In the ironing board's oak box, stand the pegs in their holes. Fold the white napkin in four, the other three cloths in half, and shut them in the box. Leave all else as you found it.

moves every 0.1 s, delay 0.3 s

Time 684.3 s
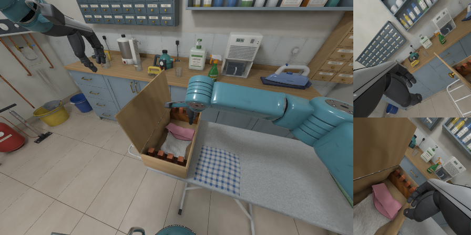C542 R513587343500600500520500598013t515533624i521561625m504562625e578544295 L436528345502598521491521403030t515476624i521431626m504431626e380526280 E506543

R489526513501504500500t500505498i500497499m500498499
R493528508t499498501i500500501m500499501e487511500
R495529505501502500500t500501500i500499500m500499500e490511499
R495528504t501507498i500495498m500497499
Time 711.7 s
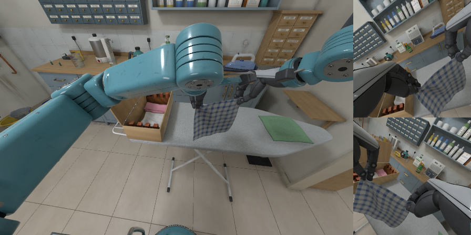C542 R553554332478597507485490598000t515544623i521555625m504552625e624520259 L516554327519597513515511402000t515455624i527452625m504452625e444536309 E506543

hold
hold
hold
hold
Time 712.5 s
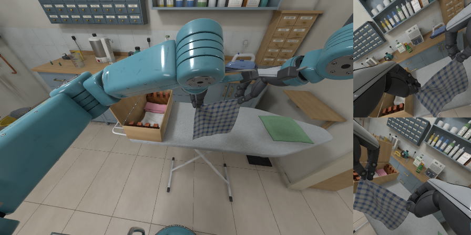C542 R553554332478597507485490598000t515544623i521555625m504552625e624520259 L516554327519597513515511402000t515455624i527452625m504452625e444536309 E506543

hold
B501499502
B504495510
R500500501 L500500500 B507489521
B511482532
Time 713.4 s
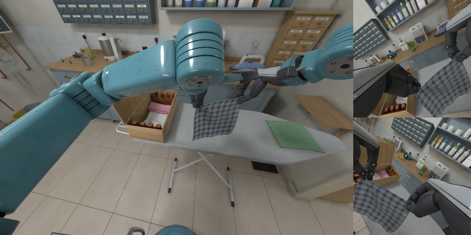C542 R553554332478597507485490598000t515544623i521555625m504552625e623520256 L516554327519597514515511402000t515455624i527452625m504453624e444536310 E506543

B526462571
B527460574
B527460576
B527461575
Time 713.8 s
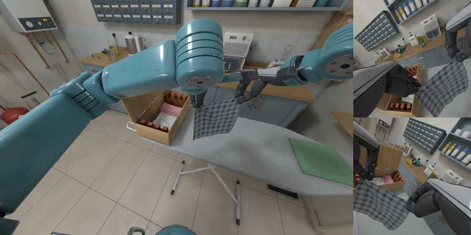C542 R553554332478597507485490598000t515544623i521554625m504552625e624520259 L516554327519597514515511402000t515455624i527452625m504453624e444536310 E506543

B526462573
B524464568
B522467562
B520470555
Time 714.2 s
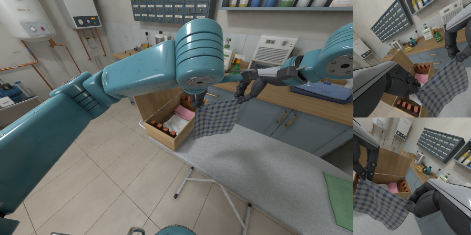C542 R553554332478597507485490598000t515544623i521554625m504552625e624520259 L516554327519597513515511402000t515455624i527452625m504452625e444536309 E506543

B516475547
B512481536
B508487525
B505493514
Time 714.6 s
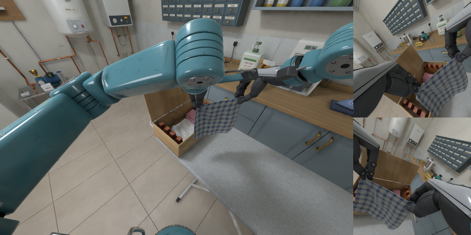C542 R553554332478597507485490598000t515544623i521555625m504552625e623520256 L516554327519597513515511402000t515454624i527452625m504452625e444536309 E506543

hold
hold
hold
hold
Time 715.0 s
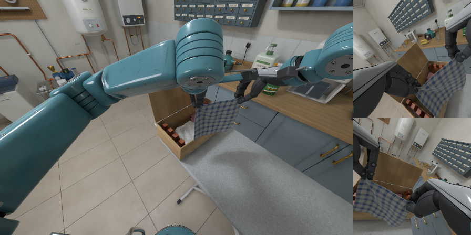C542 R553554332478597507485490598000t515544623i521555625m504552625e623520259 L516554327519597513515511402000t515454624i527452625m504452625e444536309 E506543

hold
hold
hold
hold
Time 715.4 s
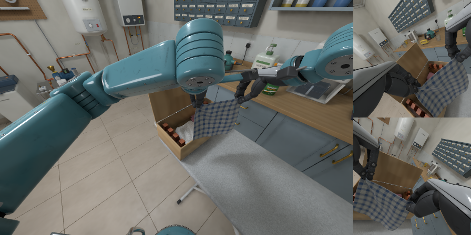C542 R553554332478597507485490598000t515544623i521555625m504552625e624520259 L516554327519597513515511402000t515454624i527452625m504452625e444536309 E506543

hold
hold
hold
hold
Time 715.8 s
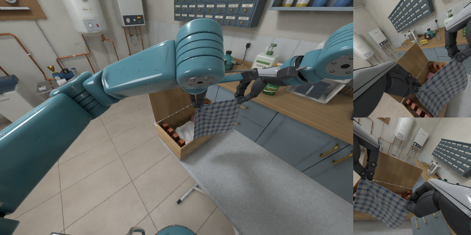C542 R553554332478597507485490598000t515544623i521555625m504552625e624520259 L516554327519597513515511402000t515454624i527452625m504452625e444536309 E506543

hold
hold
hold
hold
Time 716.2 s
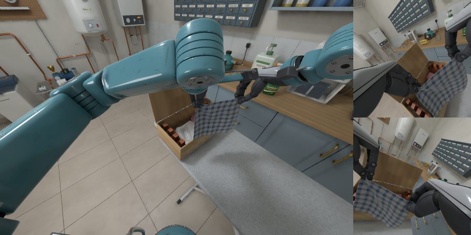C542 R553554332478597507485490598000t515544623i521555625m504552625e624520259 L516554327519597513515511402000t515454624i527452625m504452625e444536309 E506543

hold
R499500504500498500500 L500500501500498500500
R499500508500496500500 L500500503500496500500e501496500
R498501515500493500500 L500501506500493500500e504488499
R497501521500490500500 L500501508500490500500e504485499
R496501525500489500500 L501501510500488500500e505485499
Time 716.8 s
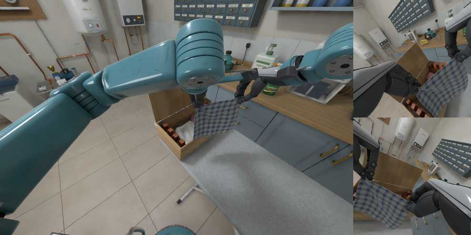C542 R553554333478597507484490598000t515544623i521555625m504552625e623520259 L516554327519597514516511402000t515454624i527452625m504452625e444536309 E506543

R495501526501488500500 L501501510500488500500e508485498
R495502525501488501500 L501502510500488500500e508488498
R496503523500489501500 L501503509500488500500e510488497
R496505522500489500500 L502505509500489500500e509489497
